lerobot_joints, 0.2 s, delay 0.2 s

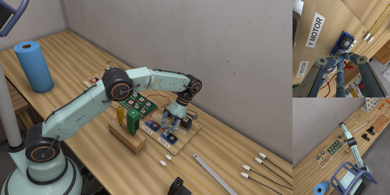R joints 26 42 58 -9 99 154, 427 -273 905, -53 -1 -85, -85 -1 53, 2, tips 0 -4 144, 10 3 145, -12 3 145. Torso joints 153. Base. Camera -100 -582 1679, 55 48 -69, 69 -73 4
{"j1.pos": 25.8, "j2.pos": 41.7, "j3.pos": 57.9, "j4.pos": -9.2, "j5.pos": 98.7, "j6.pos": 153.8, "grip.pos": 1, "thumb_x.pos": 0.0, "thumb_y.pos": -3.6, "thumb_z.pos": 144.1, "index_x.pos": 9.9, "index_y.pos": 3.5, "index_z.pos": 145.3, "middle_x.pos": -11.9, "middle_y.pos": 2.9, "middle_z.pos": 145.1, "t1.pos": 152.9, "forward.pos": 0.0, "left.pos": 0.0, "turn_left.pos": 0.0}

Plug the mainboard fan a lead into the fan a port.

{"j1.pos": 25.8, "j2.pos": 42.4, "j3.pos": 57.6, "j4.pos": -9.2, "j5.pos": 98.6, "j6.pos": 153.9, "grip.pos": 6, "thumb_x.pos": 1.0, "thumb_y.pos": 0.8, "thumb_z.pos": 141.8, "index_x.pos": -17.4, "index_y.pos": -4.0, "index_z.pos": 126.8, "middle_x.pos": 16.1, "middle_y.pos": -4.1, "middle_z.pos": 126.1, "t1.pos": 152.8, "forward.pos": 0.0, "left.pos": 0.0, "turn_left.pos": 0.0}
